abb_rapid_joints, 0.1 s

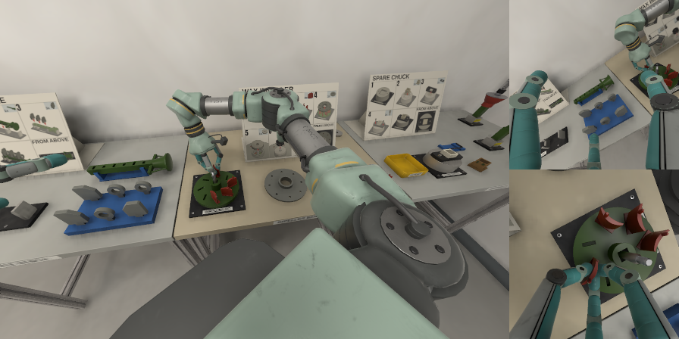R joints 90 30 -94 76 -125 127 88, 523 -216 64, -29 -8 -95, -6 100 -6, 4, tips 0 -11 147, 7 5 146, -9 5 146. L joints 93 58 -57 140 -134 78 -59, 465 124 349, 73 -56 -40, -61 -79 0, 142, tips 0 82 147, 71 -41 147, -71 -41 147. Torso joints 303. Base. Head -40 46. Camera 88 -51 519, 54 -45 -72, -64 -77 0
T_ROB_R: MoveAbsJ [90.4,30.2,-93.6,75.7,-125.1,127.1,87.9], vmax, fine, tool0;
T_ROB_R: g_MoveTo 4.1;
T_ROB_R: Set_thumb [0.0,-11.3,147.3];
T_ROB_R: Set_index [7.4,5.2,145.9];
T_ROB_R: Set_middle [-8.5,5.1,145.5];
T_ROB_L: MoveAbsJ [93.1,57.5,-57.5,140.5,-134.3,78.1,-58.9], vmax, fine, tool0;
T_ROB_L: g_MoveTo 142.1;
T_ROB_L: Set_thumb [0.0,82.0,146.6];
T_ROB_L: Set_index [71.1,-41.0,146.5];
T_ROB_L: Set_middle [-71.1,-41.0,146.5];
Set_torso [302.6];
Set_base [0.0,0.0,0.0];
Set_head [-39.5,45.6];

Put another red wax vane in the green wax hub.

T_ROB_R: MoveAbsJ [89.5,30.2,-93.5,75.7,-125.4,126.3,88.3], vmax, fine, tool0;
T_ROB_R: g_MoveTo 0.0;
T_ROB_R: Set_thumb [0.0,1.7,141.0];
T_ROB_R: Set_index [4.4,-3.8,142.6];
T_ROB_R: Set_middle [-6.0,-1.6,142.2];
